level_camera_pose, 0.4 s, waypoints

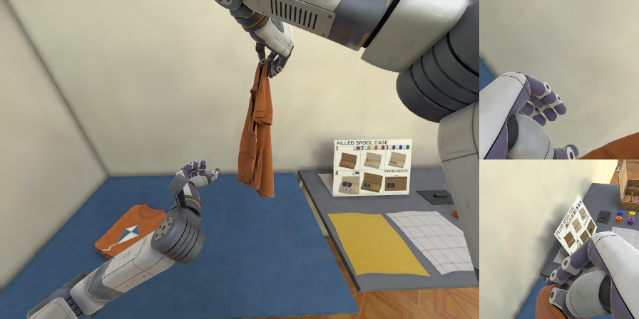R 72 42 510, -9 74 66, 99 0 14, 0, tips 15 40 125, 22 51 126, 6 49 125, -13 47 122, -28 49 109. L -91 301 392, 55 12 83, 83 1 -55, 39, tips 15 -20 124, 21 -74 125, 4 -74 125, -12 -74 122, -28 -76 109. Base. Head 0 34. Camera 699, 0 57 82, 100 0 0
R518510377491574566599500514000t500500500i500500500m500500500r500500500l500500500 L477575348555512583583501445039t500500500i500500500m500500500r500500500l500500500 B500500500 E500500

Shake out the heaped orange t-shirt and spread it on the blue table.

Rt504533483i497479490m499490496 L494577351535502594594501465039l501500500 B500499500 E500501
